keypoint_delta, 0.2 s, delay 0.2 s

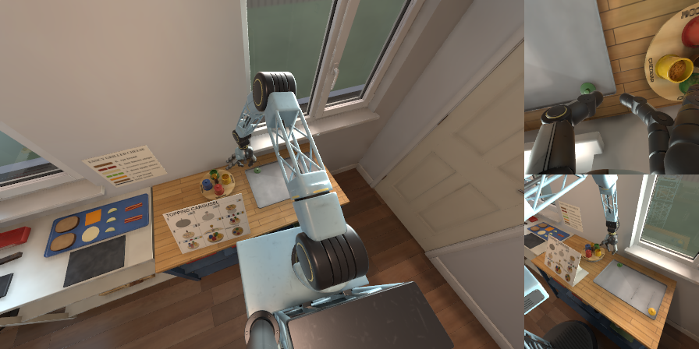R -112 999 758, 1 100 -1, -100 0 -8, 27, tips 0 -26 176, 30 123 159, 0 24 178, -30 123 159. Base. Camera 1168, 0 83 56, 100 0 0

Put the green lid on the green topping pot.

R568538552499500495499500505t500500500i500503497m500500500r500502498 B500500500
